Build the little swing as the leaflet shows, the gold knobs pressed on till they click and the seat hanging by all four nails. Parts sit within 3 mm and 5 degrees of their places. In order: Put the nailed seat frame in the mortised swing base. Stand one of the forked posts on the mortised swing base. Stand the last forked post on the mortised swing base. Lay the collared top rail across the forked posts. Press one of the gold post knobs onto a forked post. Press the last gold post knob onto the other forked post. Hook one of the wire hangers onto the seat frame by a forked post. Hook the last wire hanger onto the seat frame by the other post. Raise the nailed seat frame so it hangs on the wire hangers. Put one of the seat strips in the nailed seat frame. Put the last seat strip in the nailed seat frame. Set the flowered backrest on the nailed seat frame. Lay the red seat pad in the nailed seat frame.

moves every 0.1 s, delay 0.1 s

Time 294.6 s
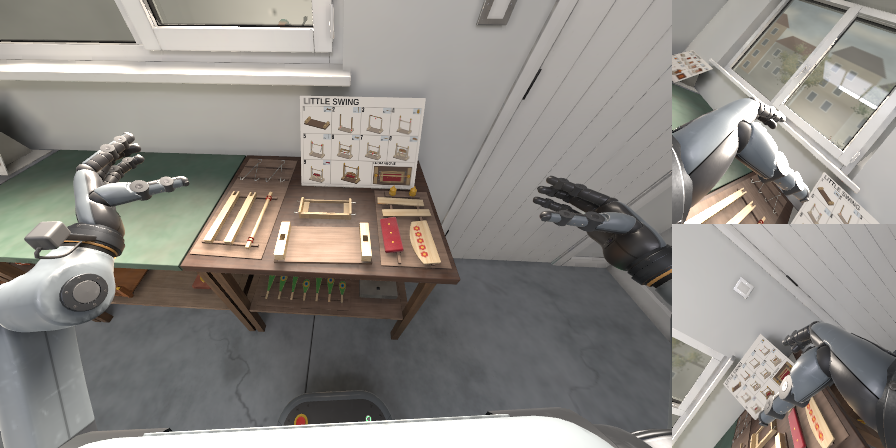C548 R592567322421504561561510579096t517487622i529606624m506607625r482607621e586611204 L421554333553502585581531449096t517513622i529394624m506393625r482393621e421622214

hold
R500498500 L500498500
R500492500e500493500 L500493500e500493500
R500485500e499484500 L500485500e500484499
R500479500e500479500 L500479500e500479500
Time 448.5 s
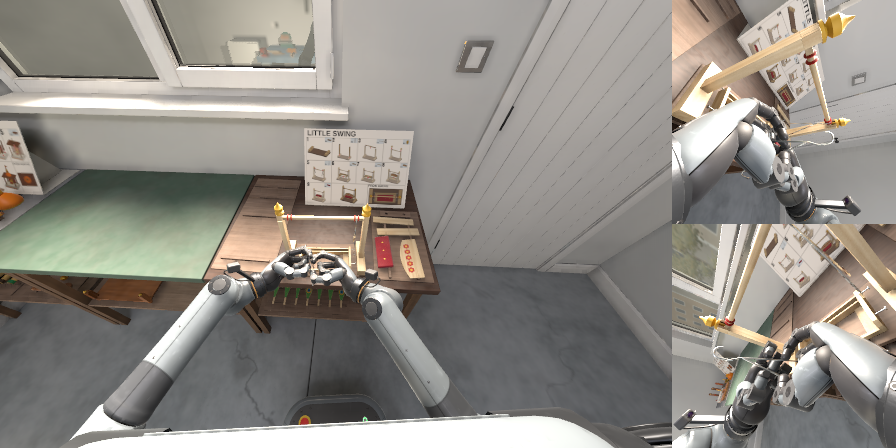C548 R480637331400499503502533594010t517528607i526566609m506545564r486543557e564625224 L482630333599485495491467406011t516474608i525439609m506455567r487458560e402616227

R499499501 L482503500t501504500i501492500m500500505r500501505
R493498507m500499503r500499503e499502510 L472503501t501500499m500500505r500501505
R485496514501500500500e498503520 L463502503i500499500m500500504
R476494522502500499500e495503530 L457501504
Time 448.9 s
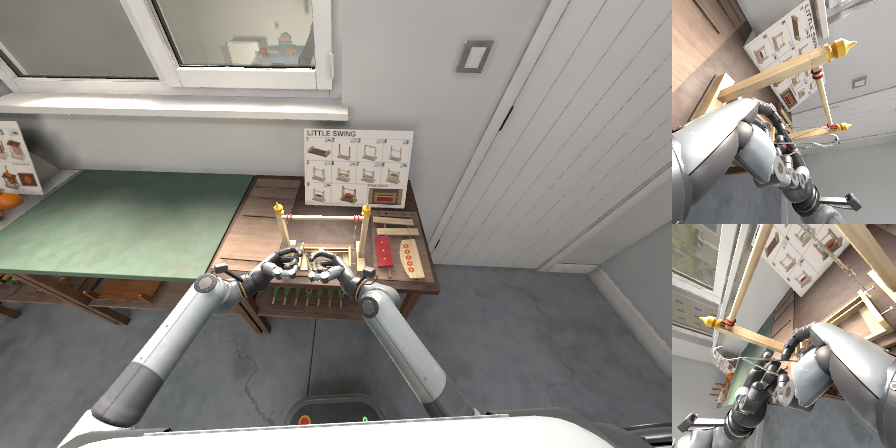C548 R477636334400499503502532595010t517528607i526566609m506544567r487542560e563626228 L470631334599485496491467406018t517478607i526431609m506456573r487459565e401615225

R470492526503500499500e491503536 L454498504r500500501
R474493524e490501533 L454497505t500499500
R481495520502501499500e491500526 L457498504
R490497517 L466498503
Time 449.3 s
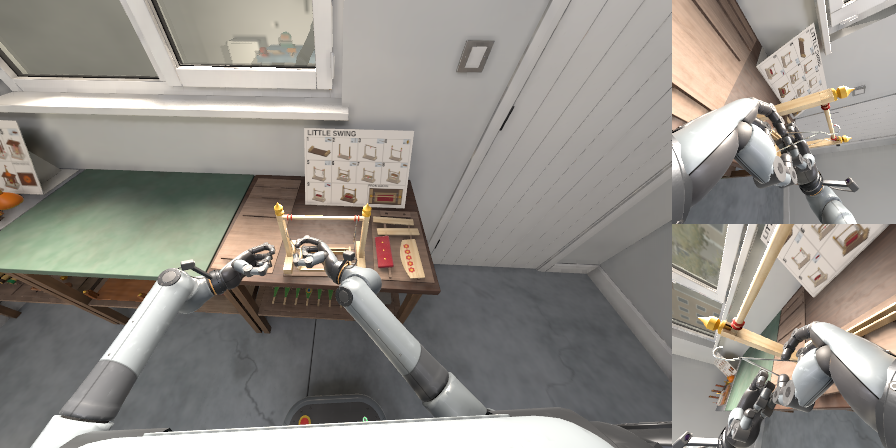C548 R467633345400500503503529596010t517528607i526566609m506544567r487542560e560626242 L451630336599485496491467406017t517477607i526431609m506456574r487459566e397612225

R497499513 L475499502
R501499508 L482499502
R501500503 L487499501
L493499501
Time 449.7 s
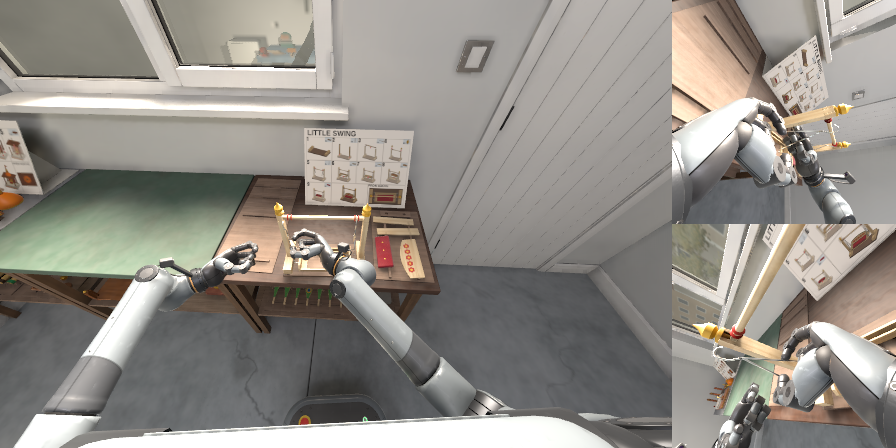C548 R466633348400500503503528596010t517528607i526566609m506544567r487542560e559626246 L442630337599485496491467406017t517477607i526431609m506456574r487459566e396611227

hold
L500500500
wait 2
R500499502499499503500
R501499504498498505500
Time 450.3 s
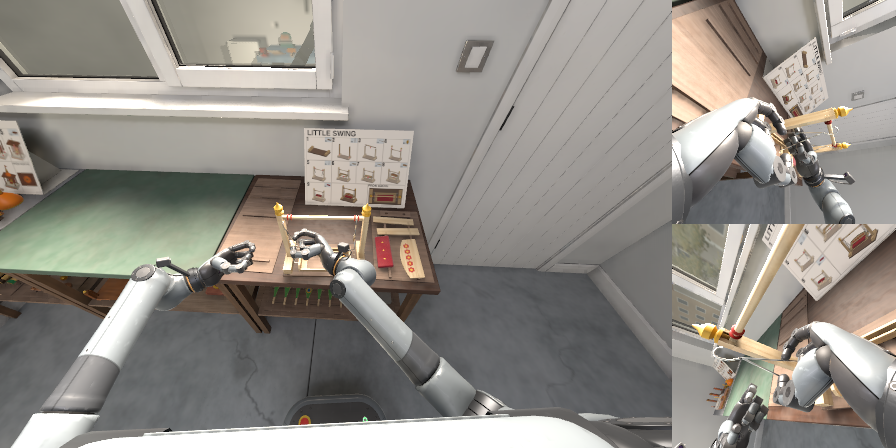C548 R466633349400500503503529596010t517528607i526566609m506544567r487542560e560625247 L441630337599485496491467406017t517477607i526431609m506456574r487459566e396611227

R502499504498498505500
R502499503499499504500
hold
R500500500
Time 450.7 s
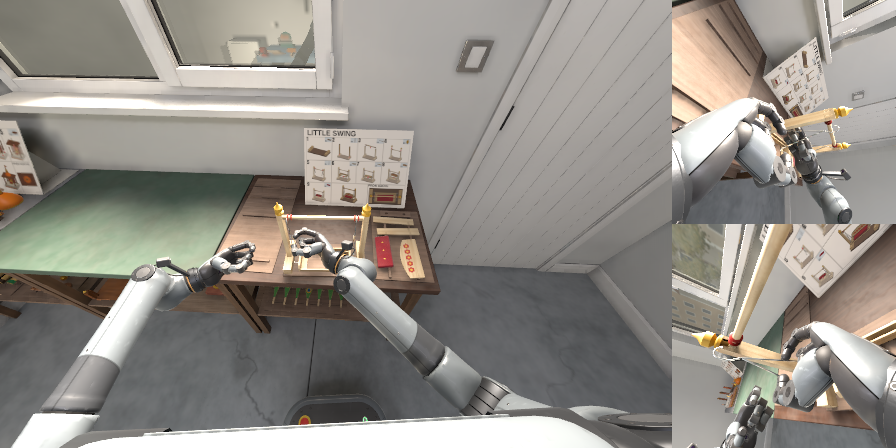C548 R466632350400493501499531595010t517528607i526566609m506544567r487542560e564624251 L441630337599485496491467406017t517477607i526431609m506456574r487459566e396611227

R500500500
hold
hold
R500500504500500501500 L500500500
R500501507499501502500
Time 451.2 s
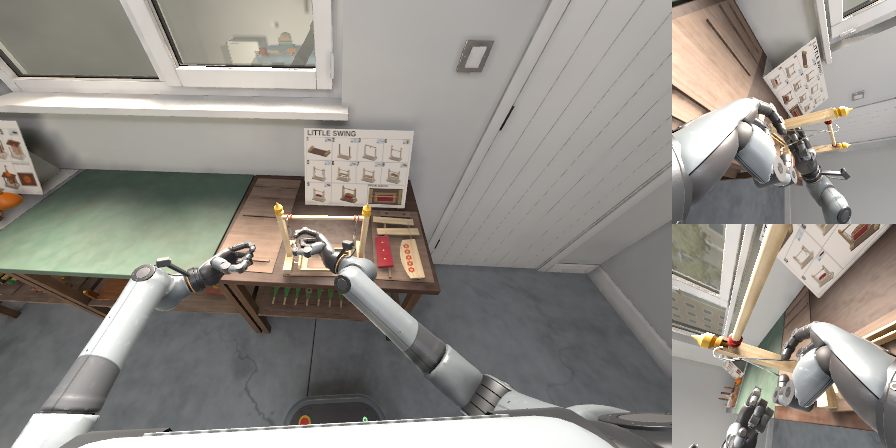C548 R466632350400493501499531595010t517528607i526566609m506544567r487542560e565624253 L441630337599485496491467406017t517477607i526431609m506456574r487459566e396611227

R500501509
R500500509500500500500
R500500508
R501501508
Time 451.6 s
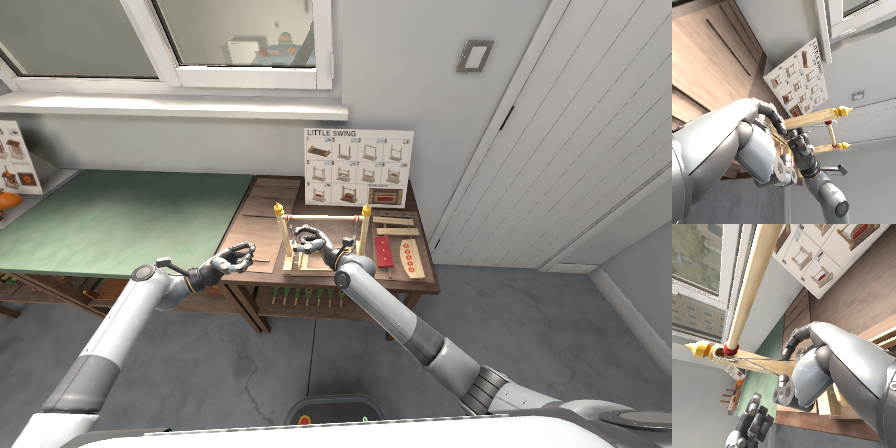C548 R466632354400491502499531595010t517528607i526566609m506544567r487542560e565623257 L441630337599485496491467406017t517477607i526431609m506456574r487459566e396611227

R501503505
R500505502
R500506501
R500504500
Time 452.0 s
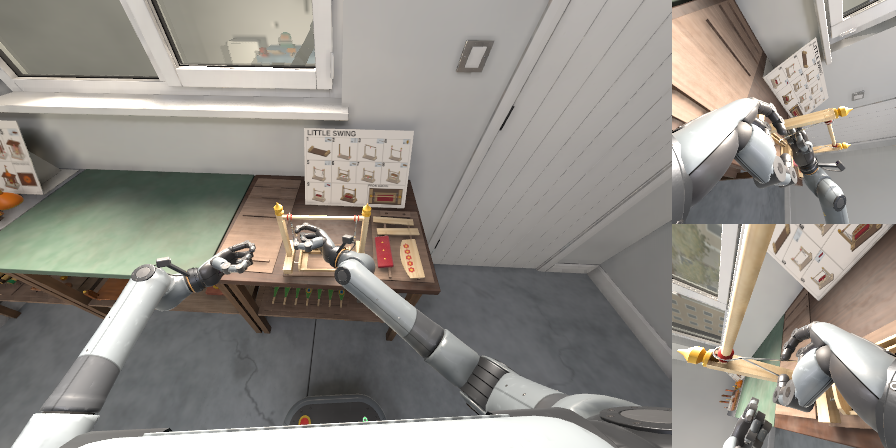C548 R467634356400491502499531595010t517528607i526566609m506544567r487542560e566622259 L441630337599485496491467406017t517477607i526431609m506456574r487459566e396611227

R500502500
hold
hold
Rt500502500m500500501
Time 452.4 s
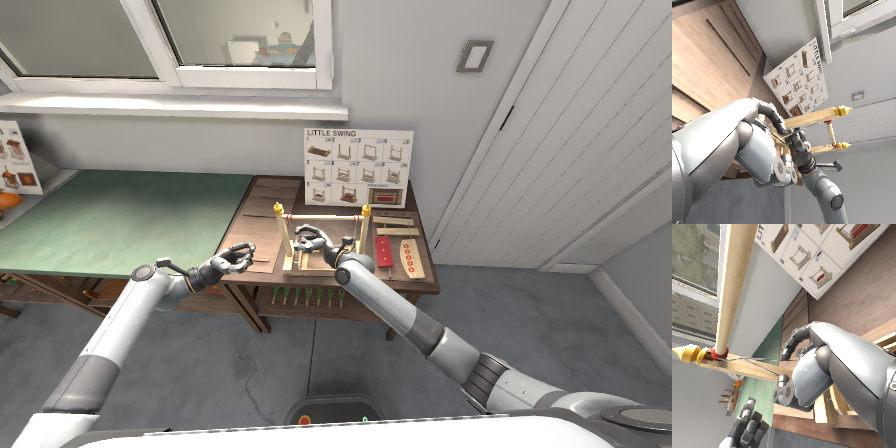C548 R467635356400491502499531595010t517528607i526566609m506544567r487542560e567621260 L441630337599485496491467406017t517477607i526431609m506456574r487459566e396611227

Rt500501500i500499500m500500501
Rt500499500i500501500m500500499
Rt500499500i500502500m500500499
Rt500497500i500503500
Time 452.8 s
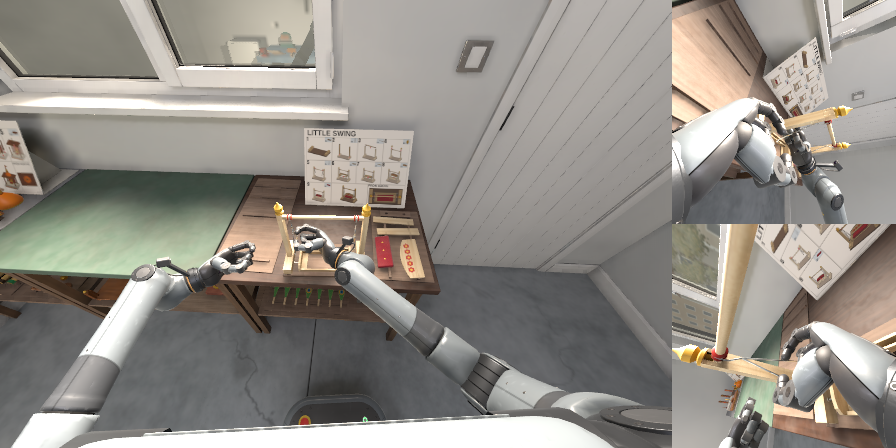C548 R467635356400491502499531595011t517528607i526566609m506544567r487542560e567621260 L441630337599485496491467406017t517477607i526431609m506456574r487459566e396611227

R501500500t500497500i500503500
R508500500500500498500t500493500i500506500m500500503r500499502
R515500500501499495500t500493501m500500505r500499504
R515500499503499488500t500495500m500500506r500499505
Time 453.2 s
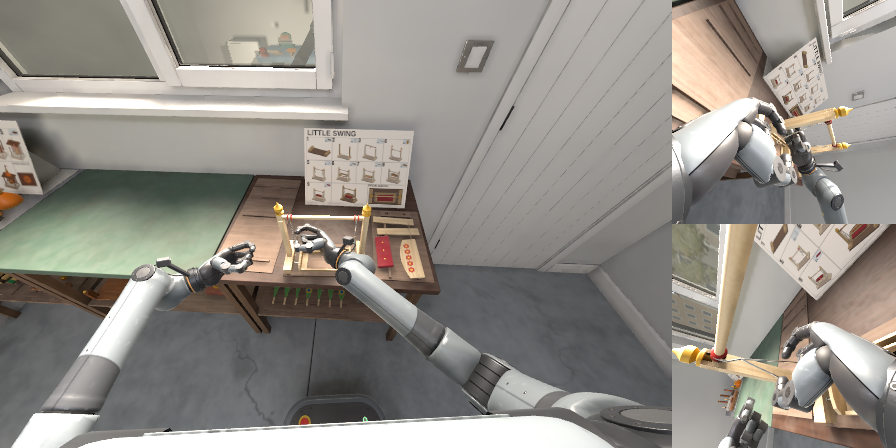C548 R469635356400494502500531595018t517522607i526572609m506543569r487541561e569621259 L441630337599485496491467406017t517477607i526431609m506456574r487459566e396611227

R512500499504498481500
R510502499505498475500m500500503r500500503
R511504499505498472500
R512504499505497471500
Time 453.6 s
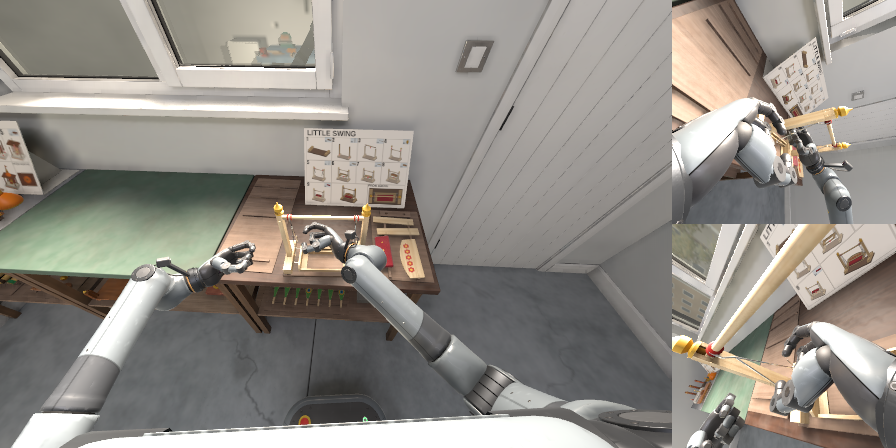C548 R474637356403525499505524597023t517519607i526573609m506543574r487540566e566623255 L441630337599485496491467406017t517477607i526431609m506456574r487459566e396611227

R512505499505497470500
R512506498506497470500e506495512
R512506497506497471500e507494514
R511506497505497471500e505494515
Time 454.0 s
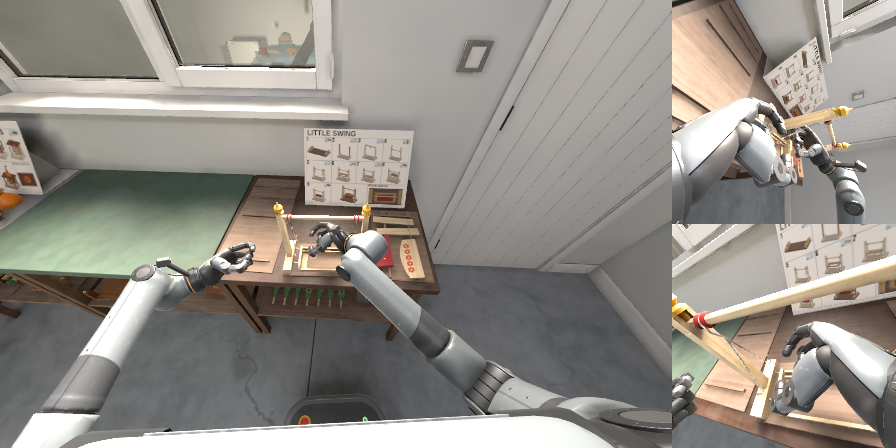C548 R481641355424565499510513599023t517519607i526573609m506543575r487541567e568621259 L441630337599485496491467406017t517477607i526431609m506456574r487459566e396611227

R511506498505497471500e502493517
R511506498505497471500e501493518
R510507498505497471500e499493519
R508508497505497472500e496492519
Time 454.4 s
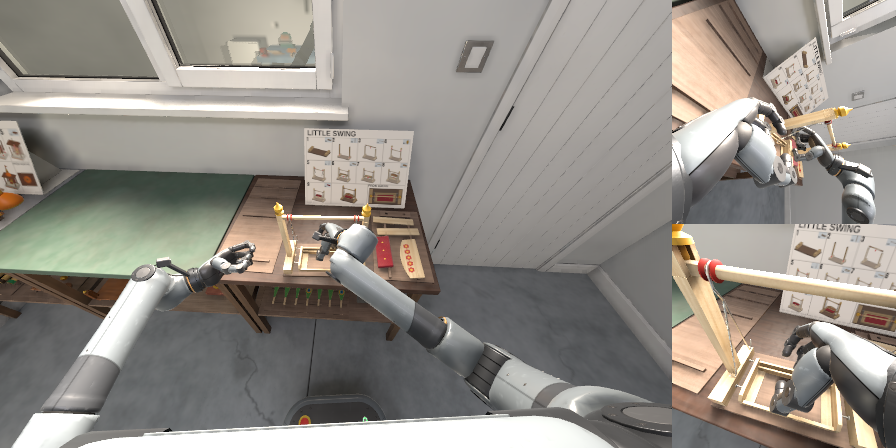C548 R487645354459591502510502600023t517519607i526573609m506543575r487541567e568618267 L441630337599485496491467406017t517477607i526431609m506456574r487459566e396611227

R505507498505497474500
R503506499504498479500
R501505499503499484500
R500506499502499490500
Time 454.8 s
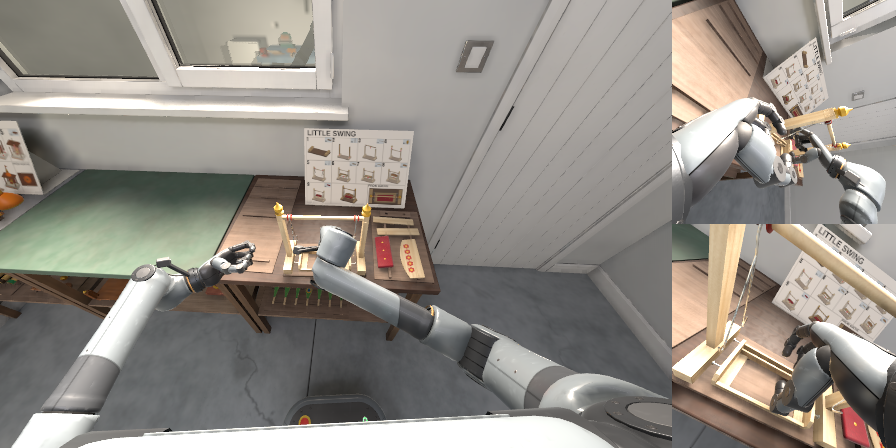C548 R491648353493599508506493600023t517519607i526573609m506543575r487541567e565616273 L441630337599485496491467406017t517477607i526431609m506456574r487459566e396611227

R499507499501499494500
R499505499
R500502500
hold
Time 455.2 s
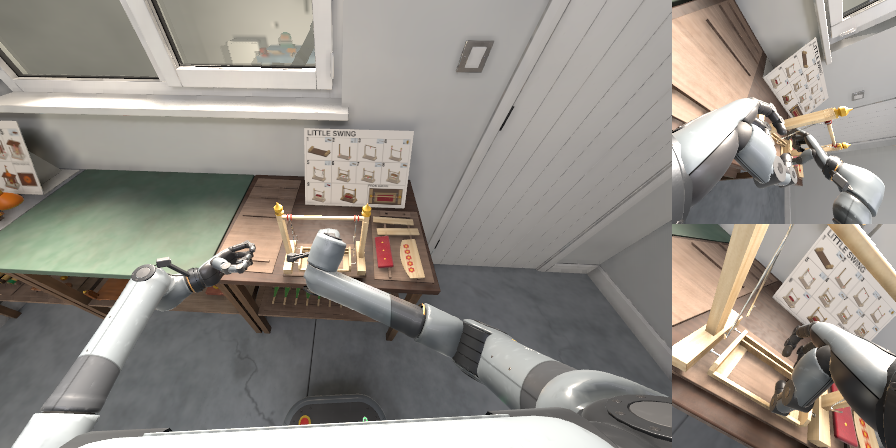C548 R491650353500600509504491600023t517519607i526573609m506543575r487541567e564616274 L441630337599485496491467406017t517477607i526431609m506456574r487459566e396611227

hold
R500500500t500499501i500501502m500500501
Rt500495508i500508510m500501512
Rt500484515i501520515m500515534
Rt500474513i502525512m500538545
Rt500476506i502519504m500558534
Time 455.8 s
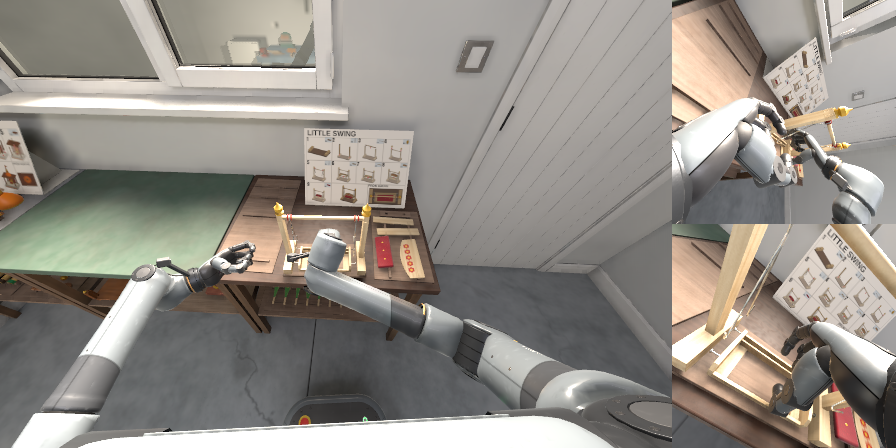C548 R491650353500600509504491600045t517508620i528590623m506550601r487541567e564616274 L441630337599485496491467406017t517477607i526431609m506456574r487459566e396611227

Rm500542516
Rt500493499i500504498m500526501
Rm500511499
hold
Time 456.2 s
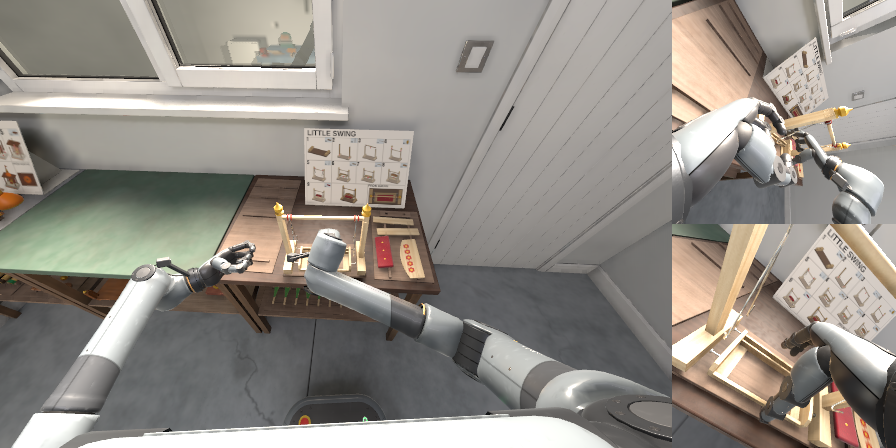C548 R491650353500600509504491600096t516488622i528600625m506602625r487541567e564616274 L441630337599485496491467406017t517477607i526431609m506456574r487459566e396611227

hold
R499507500i500502499m500500499
R499513500t500504501i500499500m500497500r500500499
R499515500t500502501i500501500m500498500r500499500
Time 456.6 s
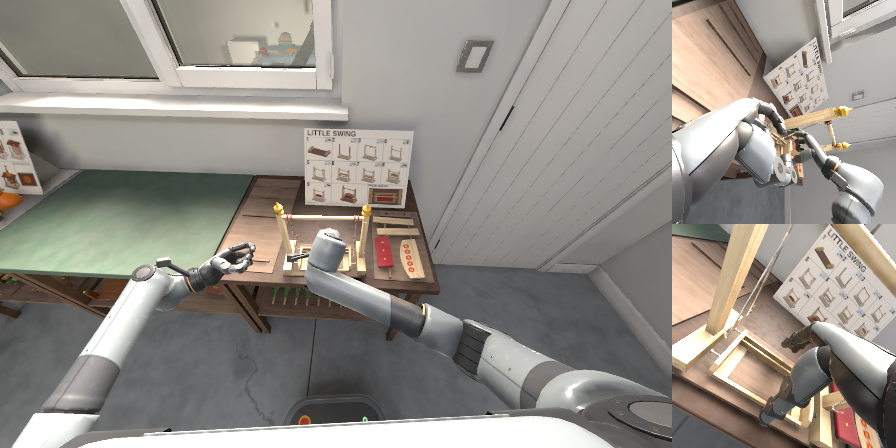C548 R491652353500600509504491600096t516487622i528600625m506606624r487541567e564616273 L441630337599485496491467406017t517477607i526431609m506456574r487459566e396611227

R500514499499500500500t500504501i500502499m500496500
R500511499t500501501i500504499m500498500
R500507500500500500500
R500503500
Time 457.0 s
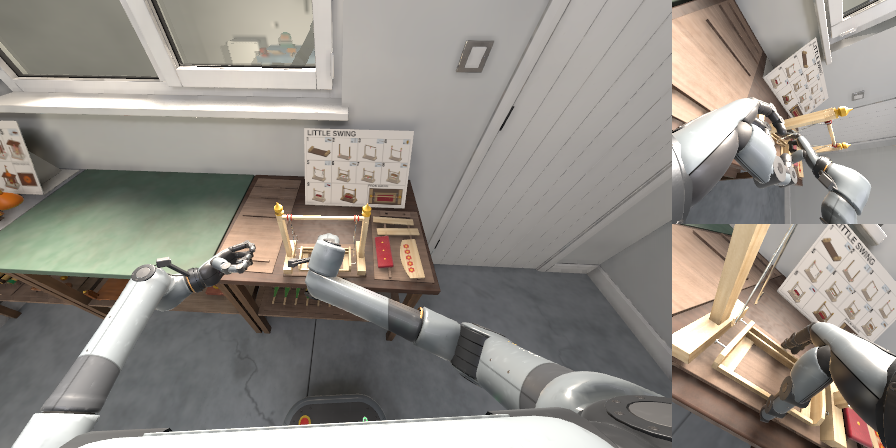C548 R490658353500600508504492600094t517491623i528600626m506602624r487540567e563617272 L441630337599485496491467406017t517477607i526431609m506456574r487459566e396611227

Rr500501500
hold
R500500500
Rt500502501i500498500m500497500
Rt500504501i500496500m500495500
Rm500495500
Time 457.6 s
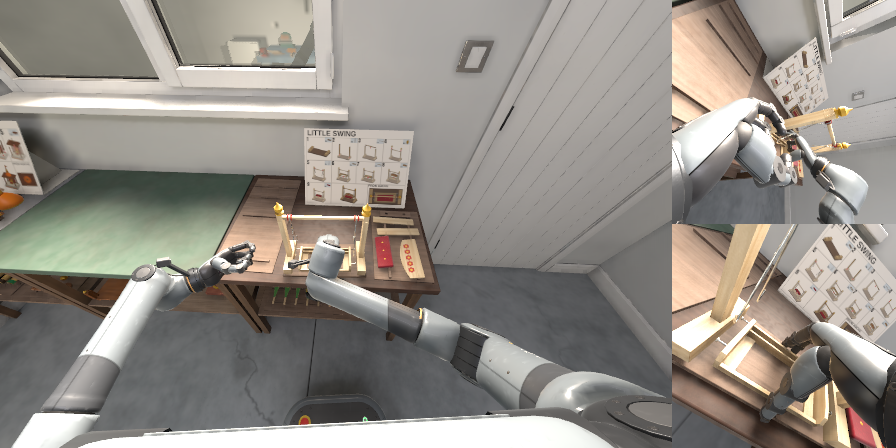C548 R490658353500600508504492600092t517492623i528600625m506601624r487541567e563617272 L441630337599485496491467406017t517477607i526431609m506456574r487459566e396611227

Rt500503500i500497499m500495500
Ri500496500m500495500
Ri500495500m500495500
Rt500496499i499495500m500495500
